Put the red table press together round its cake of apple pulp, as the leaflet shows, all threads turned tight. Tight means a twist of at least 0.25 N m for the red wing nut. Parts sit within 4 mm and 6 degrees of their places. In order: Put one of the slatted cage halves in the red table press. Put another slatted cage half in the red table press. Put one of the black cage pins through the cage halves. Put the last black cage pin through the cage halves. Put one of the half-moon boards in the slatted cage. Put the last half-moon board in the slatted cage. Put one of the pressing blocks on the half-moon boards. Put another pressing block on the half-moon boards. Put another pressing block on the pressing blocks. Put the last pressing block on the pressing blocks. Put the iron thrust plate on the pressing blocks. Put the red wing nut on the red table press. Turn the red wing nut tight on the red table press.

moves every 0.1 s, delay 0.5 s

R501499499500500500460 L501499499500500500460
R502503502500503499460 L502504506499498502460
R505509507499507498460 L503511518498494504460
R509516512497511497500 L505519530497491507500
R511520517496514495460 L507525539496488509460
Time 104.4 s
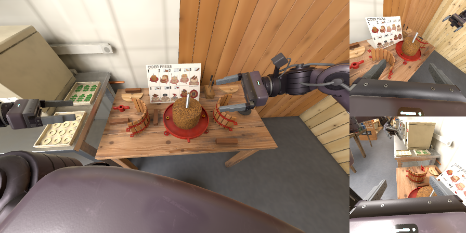C555 R538575326408537511507488599110e625565245 L409583315575545549563474427110e386561210

R512523519496516494460 L509528543495486510464e488507525
R513524520496517494472 L509529543495485510500e486504531
R513524519496518495500 L512529541494485510500e485499536
R513523518496517495500 L515530537493485510500e485494540
R514523518496517494500 L520529533493485509500e486490546
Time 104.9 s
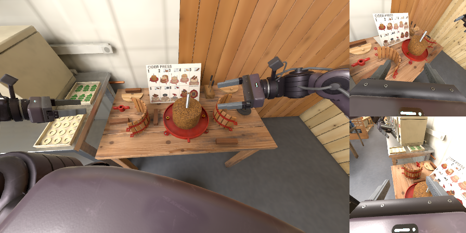C555 R540580331411541521519491598086e625566244 L411589326566553553572476434079e384563213

R514523519496517494500 L524529529492485509500e488487554
R514523518495517494500 L528530525491485509500
R514523518495517495500 L532529521491486508500
R514524518496517495500 L535529517491486507500
R515523517495517495500 L538528514491486506500
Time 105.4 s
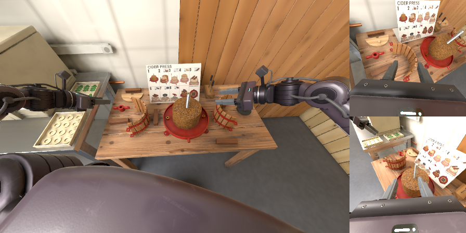C555 R547593342427552544548495587051e625568242 L417606348540569560590484459050e376564231

R514523517494517497500 L539527511490486505500
R514523517494517498500 L539525509490487505500
R514523516494517498500 L533520506493489504500
R514522515494517498500 L522513503495492503500
R513522515493517499500 L511506500497496501500e518495521
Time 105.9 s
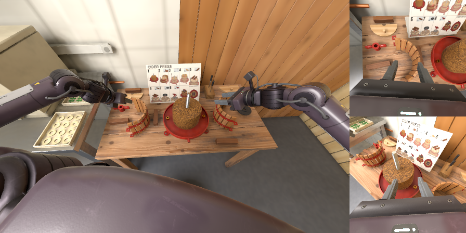C555 R554607353450563559574496568051e623571245 L434623361513583554599493487050e374555265

R512522515493517499500 L504501499
R512522515494517499500
R513522515493517499500
R514522515493517499500
R513522515493517499500
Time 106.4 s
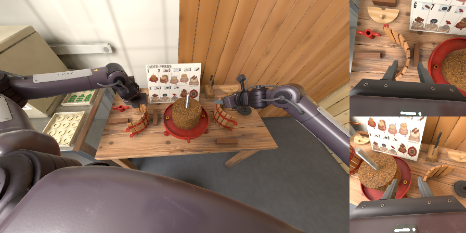C555 R562620362472573563591500541051e618574252 L450634365497590542600500507050e389549299

R513522514493516499500
R512520514494516499500
R510517510495513499500 L500499498
R506511506497508499500
R504504502499504500500
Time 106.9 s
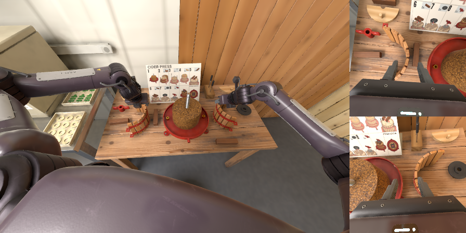C555 R569633372493581558600502509051e610577263 L451634366497591542600500507050e391548301

R502500499500502500500
hold
hold
hold
hold
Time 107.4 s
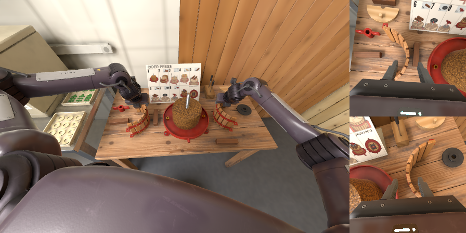C555 R574642378507587550599500486051e600578273 L451634365497591542600500507050e391548300

hold
R501499498 L501498498
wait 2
R501501500
R501510505
R501520511
R501524513
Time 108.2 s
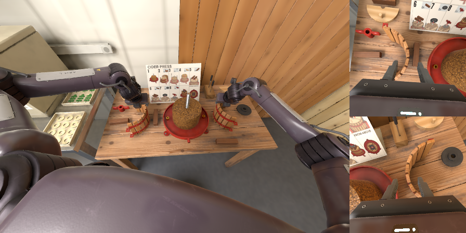C555 R574642378508587550599500485051e599578273 L451634365497591542600500507050e391548300

R502521512
R502516508
R502511505
R501506502
hold
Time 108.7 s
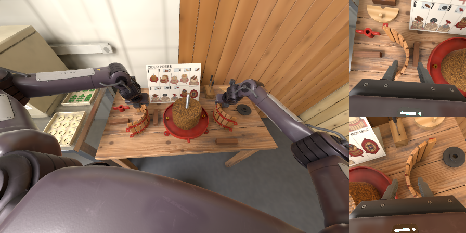C555 R574647381507587549599500485051e596579275 L451634366497591542600500507050e391548301

hold
R500498498500499500460
R501499498500499500460
R501499499500500501460
hold
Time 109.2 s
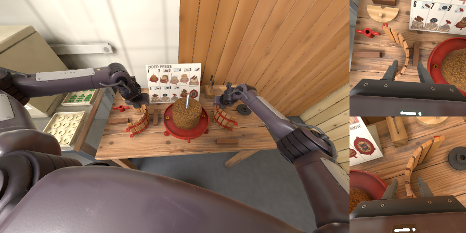C555 R575656386508587549599500485051e590580279 L451634365497591542600500507050e391548300

R500499499500500500460
R500499498500500500469
hold
hold
hold
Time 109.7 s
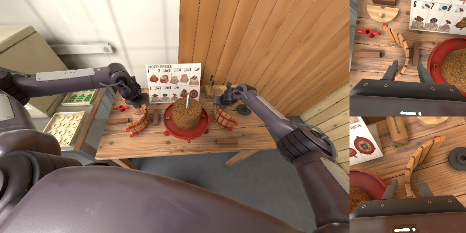C555 R575656386507587549599500486045e590580279 L451634365497591542600500507050e391548300

hold
hold
hold
hold
hold
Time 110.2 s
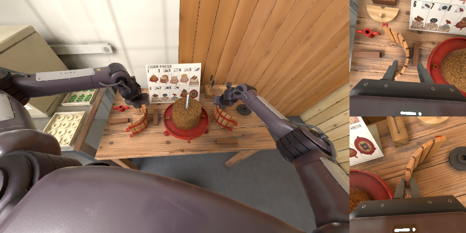C555 R575656386506587549599501486012e590580279 L451634365497591542600500507050e391548300

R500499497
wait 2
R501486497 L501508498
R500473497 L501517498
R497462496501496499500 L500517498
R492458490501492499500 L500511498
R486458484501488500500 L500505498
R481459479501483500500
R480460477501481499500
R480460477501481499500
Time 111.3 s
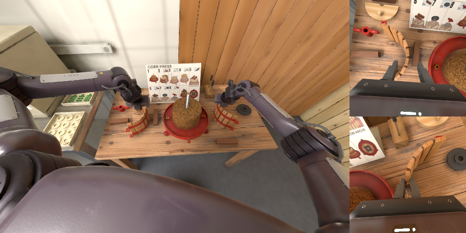C555 R574649385506587549599501487012e591579278 L451639365497591542600500507050e391550301

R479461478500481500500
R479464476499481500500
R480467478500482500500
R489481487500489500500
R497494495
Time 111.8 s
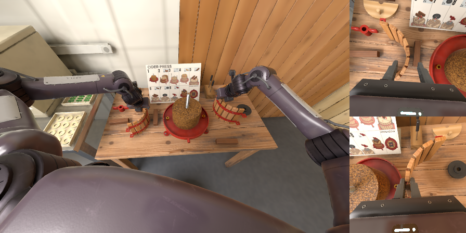C555 R566628376492587550599500515012e602573274 L450642365497591542600500507050e392551301

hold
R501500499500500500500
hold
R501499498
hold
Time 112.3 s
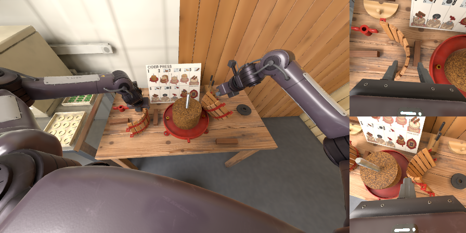C555 R557613367480586546591499541000e607567272 L451642365497591542600500507050e392551302

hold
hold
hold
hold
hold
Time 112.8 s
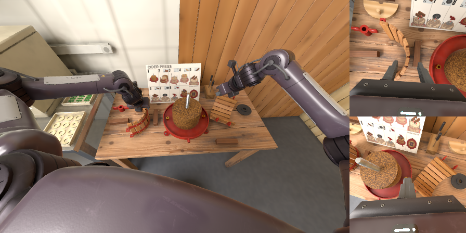C555 R557613367480586546591499541000e606567271 L451642365497591542600500507050e392551302

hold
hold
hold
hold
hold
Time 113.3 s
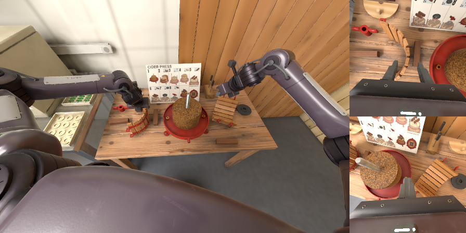C555 R557613367480586546591499541000e606567271 L451642365497591542600500507050e392551302

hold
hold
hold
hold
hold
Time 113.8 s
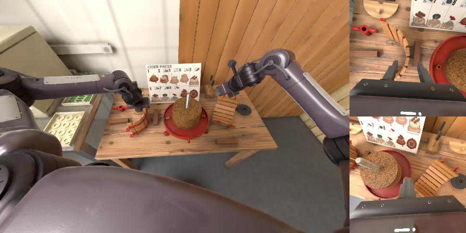C555 R557613367480586546591499541000e606567271 L451642365497591542600500507050e392551302

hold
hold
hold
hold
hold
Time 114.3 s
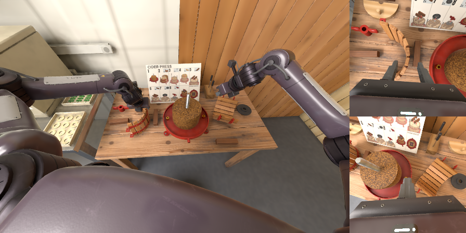C555 R557613367480586546591499541000e606567271 L451642365497591542600500507050e392551302

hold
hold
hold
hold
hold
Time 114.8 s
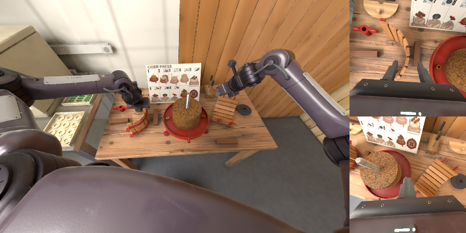C555 R557613367480586546591499541000e606567271 L451642365497591542600500507050e392551302

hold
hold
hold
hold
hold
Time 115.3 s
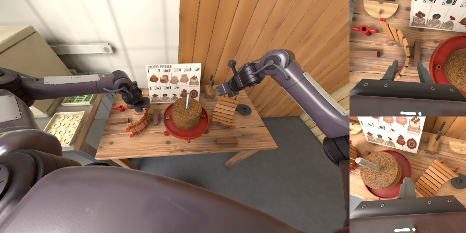C555 R557613367480586546591499541000e606567271 L451642365497591542600500507050e392551302

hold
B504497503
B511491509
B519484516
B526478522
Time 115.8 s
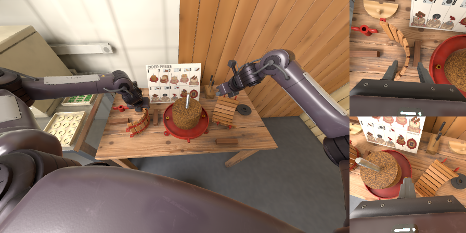C555 R557613367480586546591499541000e606567271 L451642365497591542600500507050e392551302

B532473527
B538469532
B542466535
B545464537
B547463539
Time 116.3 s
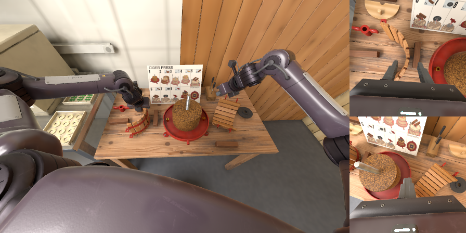C555 R558613367480586546591499541000e607567270 L451642366497591542600500507050e393551303

B547463539
B545463538
B543465536
B539468533
B535472529
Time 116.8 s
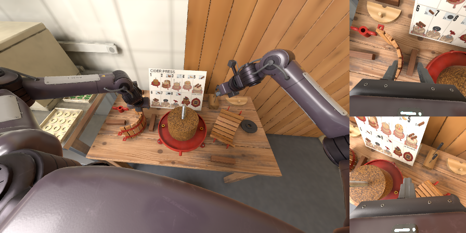C555 R557613367480586546591499541000e604567268 L451642366497591542600500507050e391551302

B529477524
B522482518
B514488512
B506494506
hold
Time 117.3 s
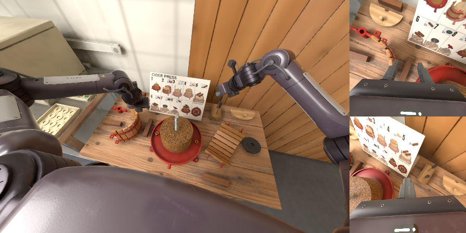C555 R557613367480586546591500541000e604567269 L450642365497591542600500507050e390551301

hold
hold
hold
hold
hold
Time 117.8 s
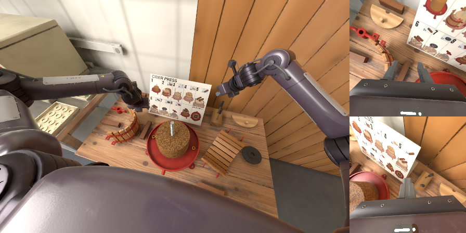C555 R557613366480586546591500541000e606567270 L450642365497591542600500507050e391550300

hold
hold
hold
hold
hold
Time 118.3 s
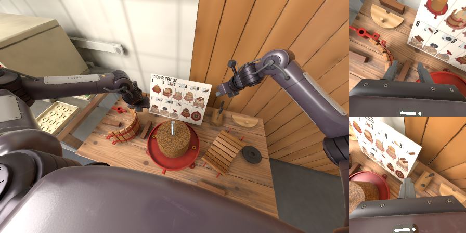C555 R557613367480587546591500541000e606567271 L451642365497591542600500507050e392551301

hold
hold
R494505488498499498540e500493502 L493497489500504500500
R487511476495497495540e500485504 L485494479500509500500
R481516466493496492540e498482506 L477492470500513500500
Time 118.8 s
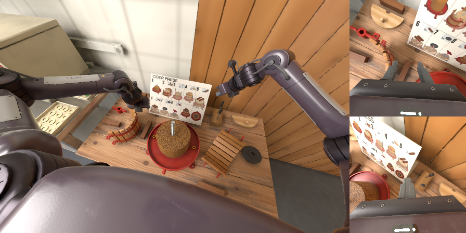C555 R557613367480586546591499541000e606567271 L451642365497591542600500507050e392551302

R477520460491495491540e494481509 L472492464500515500500
R477523457490495491540e490478512 L472492464500515500500
R479523456490495490531e489474513 L475492468500514500500
R484524455490494490500e485476514 L482494476500511500500
R487523455490494490500e482476514 L490496485500507500500
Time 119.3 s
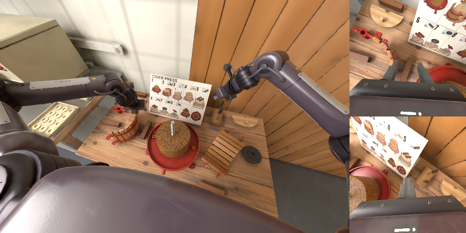C555 R553616360483590541590497544000e607564271 L446640359501591542600500498050e386551295

R491524453490495489500e480475514 L496498493
R496524452491495488500e477477514
R500522452491494488500e473477514
R503522451492494488500e471477513
R507521451493495488500e472486512
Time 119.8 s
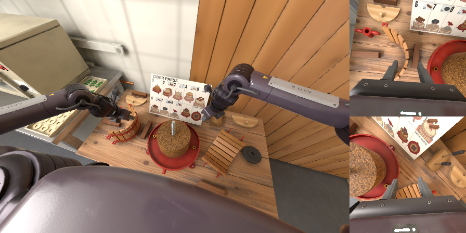C555 R542630337498597523583489554050e603552278 L434637344511590541597500474050e374555266

R511521451493495488500e478500511 L501499498
R513521452493495489500e476504511
R513521454493495489500e471504512
R510520464495496491500e476510510
R506518477497497494500e485516507
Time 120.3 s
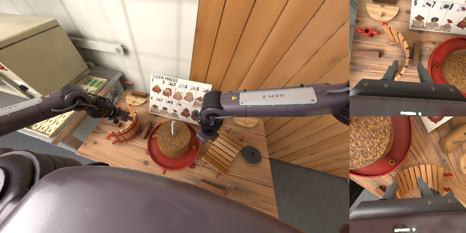C555 R542642311519598508574480565050e590538284 L433636343512591541596500473050e374555263

R504510489498499497500e491509504
R502503496e498503501
Re501502500
hold
hold
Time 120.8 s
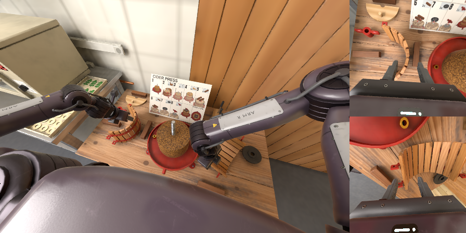C555 R548654289537593500563474573050e577539290 L433636343512591541596500473050e374554263

hold
hold
R500500500
hold
hold
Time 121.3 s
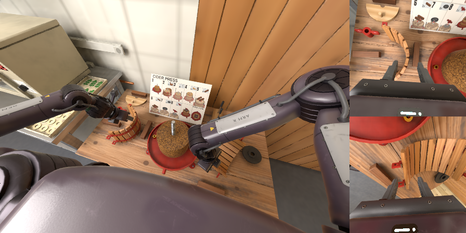C555 R548656287539592499563474574050e575542291 L433636343512591541596500473050e374555263

R501500499
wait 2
R502509497501500499500
R504519496503500498500
R507522496503500498500
R508522497502500498500
R509520498
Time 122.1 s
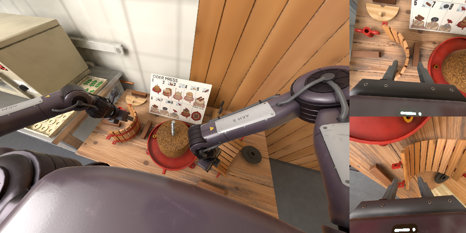C555 R548656287539592499563474574050e575543291 L433636343512591541596500473050e374555263

R508517499
R507513500
R505510499
R503505499
hold
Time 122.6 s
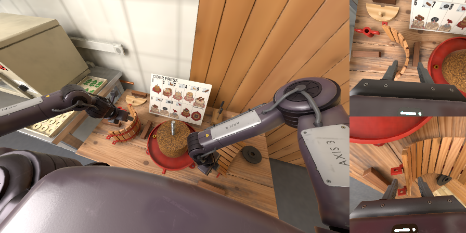C555 R551667286542591502562470573050e572550292 L433636343512591541596500473050e374555263

hold
R501499499500500500460
R501500499500500500460
R501500499501500500460
hold
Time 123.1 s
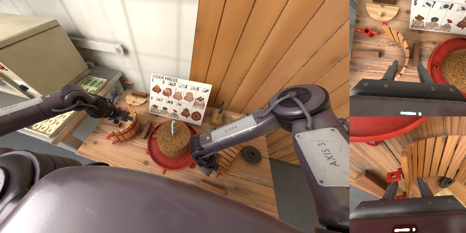C555 R554672286542591502562470573050e572554292 L433636343512591541596500473050e374555263

hold
R500500499500500501460
R500500499500500501473
R501500499500500500500
hold
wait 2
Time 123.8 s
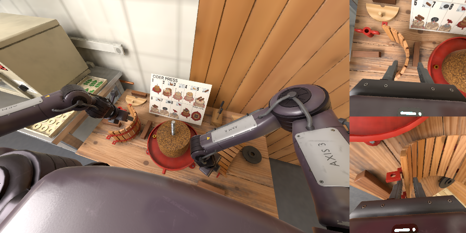C555 R554672286542591503562469572020e572554292 L433636343512591541596500473050e374555263

hold
R501490499501500502500
R502481499502500504500
R505480500505499506500e527482491
R505483500508498510500e539489485
R505486500510498512500e549495477
R507488500510498512500e554499468
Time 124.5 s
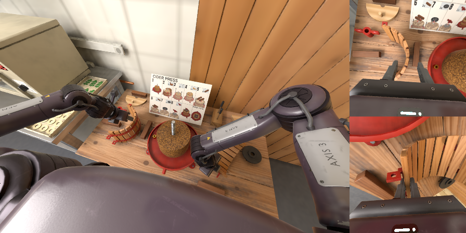C555 R554672286542591503562470573011e573554292 L433636343512591541596500473050e374555263

R507490500509498513500e554501462
R506491500509499513500e553503452
R506492500509499512500e549508444
R506493499510499512500e544510435
R506494499510498513500
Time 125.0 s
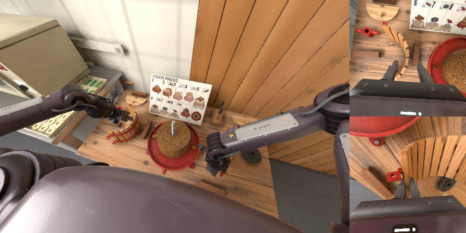C555 R555664286525596512564475572011e592547284 L433636343512591541596500473050e374555263

R506495499509498513500e528513426
R505496501510499513500e519517427
R506497500510499513500e509513435
R506498500510499513500e503508447
R505500501510499513500e500507456
